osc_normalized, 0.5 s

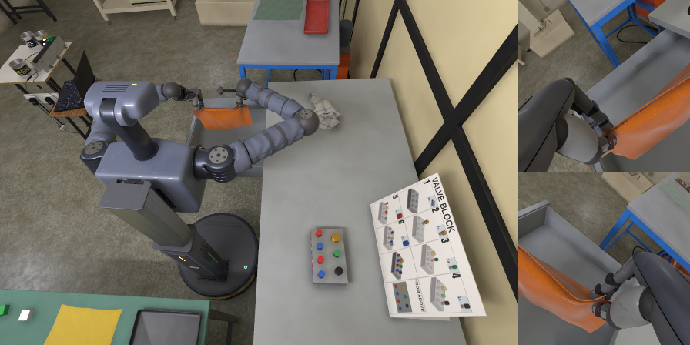R 532 -187 1001, -3 14 -99, 97 23 0, 3, tips 14 38 125, 24 51 126, 6 61 125, -10 43 55, -22 42 50. L 520 7 1001, -2 -13 -99, -99 11 0, 0, tips 14 -32 124, 17 -48 124, 5 -46 123, -10 -43 56, -22 -42 51. Base. Camera -394 -474 1919, 51 14 -85, 11 -99 -10

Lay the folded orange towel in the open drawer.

[0.156, -0.055, -0.679, -0.009, -0.001, -0.013, 1.00, 0.007, 0.061, -0.028, -0.004, -0.026, -0.015, -0.001, -0.026, -0.011, 0.000, 0.000, 0.000, 0.000, 0.000, 0.000, 0.179, -0.053, -0.673, -0.006, -0.002, -0.029, 1.00, 0.000, 0.000, 0.000, 0.000, 0.000, 0.000, 0.000, 0.000, 0.000, 0.000, 0.000, 0.000, 0.000, 0.000, 0.000, 0.000, 0.000, 0.000]
